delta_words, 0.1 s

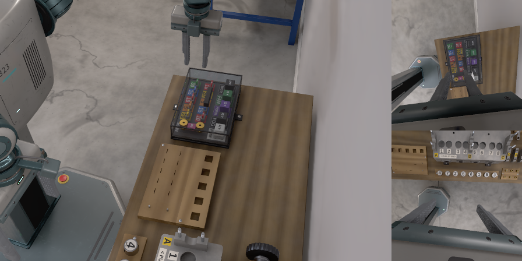R -301 769 415, 0 100 0, -32 0 -95, 128. L 3 889 991, -1 100 0, 98 1 -21, 40. Camera 1085, 0 77 64, 100 0 0

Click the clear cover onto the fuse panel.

done
